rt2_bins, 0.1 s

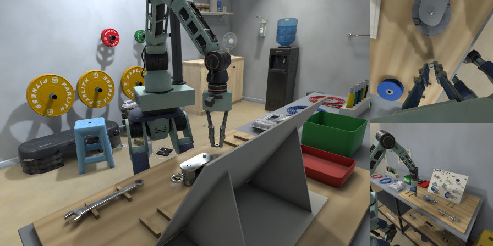R 461 107 61, 0 -1 -100, -47 -88 0, 16. Base. Camera 1168 -242 424, -89 29 -35, 32 95 -4

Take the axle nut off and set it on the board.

0 127 128 123 130 128 126 255 128 128 128
